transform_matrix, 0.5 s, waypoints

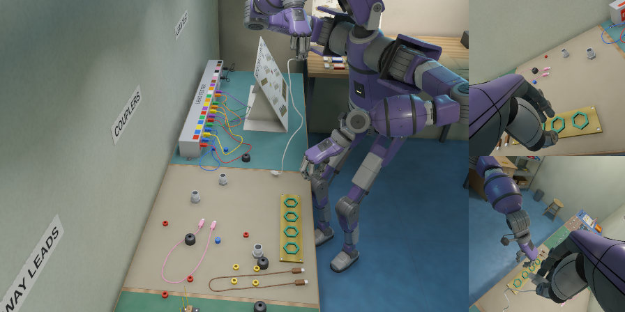R 429 48 463, 2 0 -100, 41 91 1, 8, tips 16 34 125, 24 56 125, 7 56 125, -10 43 56. L 503 241 153, 2 -1 -100, -94 33 -3, 20, tips 15 -29 124, 24 -65 125, 6 -65 126, -10 -40 66. Base. Camera 1250 912 966, -44 -66 -60, -83 56 -1
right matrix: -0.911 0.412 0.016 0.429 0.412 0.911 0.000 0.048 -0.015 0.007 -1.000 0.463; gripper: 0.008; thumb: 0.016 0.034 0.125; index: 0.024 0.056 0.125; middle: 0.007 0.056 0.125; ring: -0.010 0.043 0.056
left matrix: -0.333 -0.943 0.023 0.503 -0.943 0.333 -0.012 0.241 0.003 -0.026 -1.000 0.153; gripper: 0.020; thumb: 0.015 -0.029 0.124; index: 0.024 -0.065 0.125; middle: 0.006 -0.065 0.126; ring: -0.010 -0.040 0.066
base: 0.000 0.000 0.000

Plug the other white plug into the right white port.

right matrix: -0.912 0.411 0.013 0.393 0.411 0.912 0.002 0.058 -0.011 0.007 -1.000 0.399; gripper: 0.000; thumb: 0.018 0.055 0.118; index: 0.022 0.048 0.122; middle: 0.006 0.046 0.121; ring: -0.010 0.043 0.055
left matrix: -0.333 -0.943 0.024 0.503 -0.943 0.333 -0.012 0.242 0.003 -0.026 -1.000 0.153; gripper: 0.021; thumb: 0.014 -0.028 0.125; index: 0.023 -0.065 0.126; middle: 0.007 -0.065 0.125
